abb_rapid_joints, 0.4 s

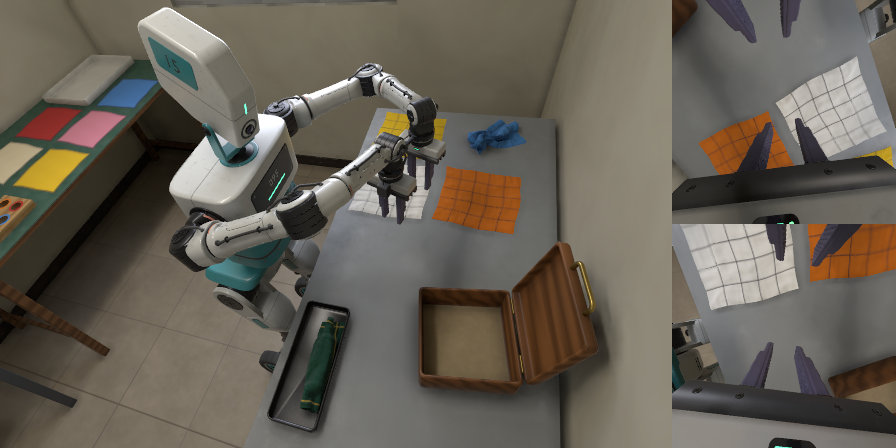R joints 114 -10 -107 70 120 -80 1, 429 109 148, 0 -1 -100, 96 -29 0, 40. L joints 92 50 -80 98 93 -101 -58, 473 257 148, 0 0 -100, -96 29 0, 42. Torso joints 311. Base. Camera 657 -594 1052, -33 54 -77, 93 35 -15
T_ROB_R: MoveAbsJ [113.9,-9.8,-107.3,70.5,119.7,-79.6,0.8], vmax, fine, tool0;
T_ROB_R: g_MoveTo 40.0;
T_ROB_L: MoveAbsJ [91.9,49.9,-79.7,98.3,93.0,-101.3,-58.2], vmax, fine, tool0;
T_ROB_L: g_MoveTo 41.6;
Set_torso [311.5];
Set_base [0.0,0.0,0.0];

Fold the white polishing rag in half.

T_ROB_R: MoveAbsJ [113.9,-9.7,-107.3,70.7,119.6,-79.4,0.9], vmax, fine, tool0;
T_ROB_L: MoveAbsJ [91.9,49.8,-79.8,98.2,93.0,-101.4,-58.2], vmax, fine, tool0;
Set_base [0.0,0.0,12.9];
